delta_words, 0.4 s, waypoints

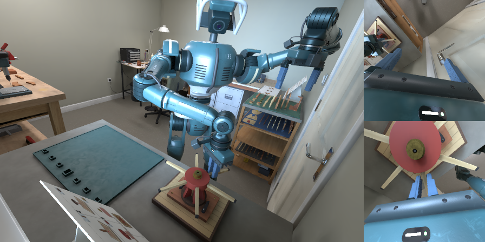R 160 438 463, 2 100 1, -43 0 90, 15. L 418 127 595, 0 100 0, 99 0 11, 110. Base. Camera 575, 5 46 89, 99 -10 0

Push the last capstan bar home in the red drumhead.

R right 0 close 6
